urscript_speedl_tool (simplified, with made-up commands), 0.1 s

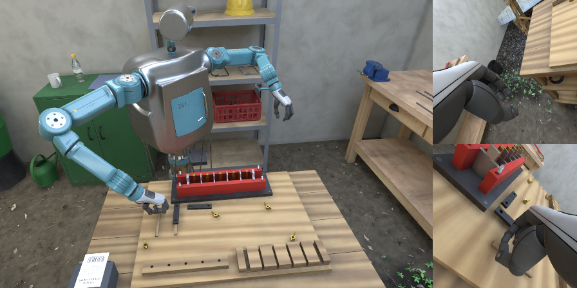R -252 831 747, 0 100 0, 100 0 9, 0, tips 17 39 106, 19 51 108, 6 43 69. L 302 659 1202, 0 100 0, -74 0 67, 23, tips 15 -28 124, 22 -66 125, 5 -66 125. Base. Camera 1716, -2 56 83, 100 3 0

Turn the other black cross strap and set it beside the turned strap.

right: speedl(in_tool([0.001, 0.010, -0.005, 0.00, 0.00, 0.00]), a=5)
right: rq_move(254)
right: set_thumb([0.000, 0.000, 0.000])
right: set_index([0.000, 0.000, 0.000])
right: set_middle([0.000, 0.000, 0.000])
left: speedl(in_tool([0.000, 0.000, 0.000, 0.00, 0.00, 0.00]), a=5)
left: rq_move(192)
left: set_thumb([0.000, 0.000, 0.000])
left: set_index([0.000, 0.000, 0.000])
left: set_middle([0.000, 0.000, 0.000])
set_base([0.000, 0.000, 0.00])
